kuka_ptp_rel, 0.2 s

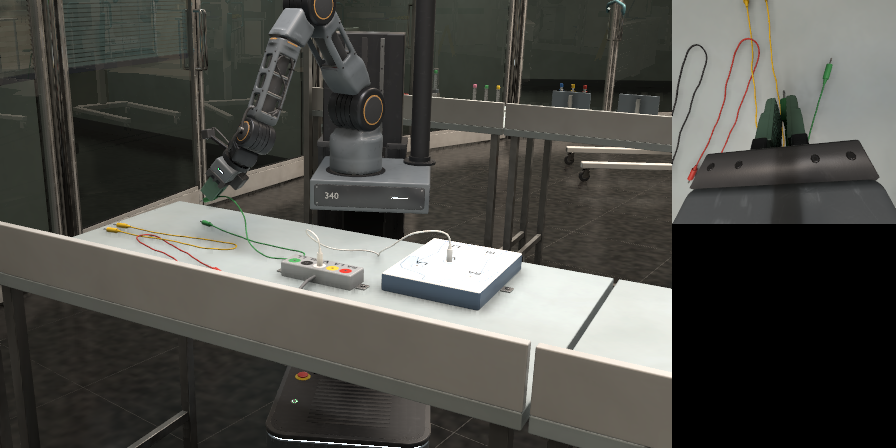R joints 35 27 127 -78 39 -41, 315 -323 118, -17 -63 -76, -97 26 0, 10. Torso joints 544. Base. Camera 2110 188 598, -95 -11 -29, -12 99 1

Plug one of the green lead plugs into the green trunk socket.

PTP_REL {A1 -3.19, A2 -2.24, A3 -2.47, A4 21.37, A5 -6.58, A6 -24.79}
GRIP(0.0)
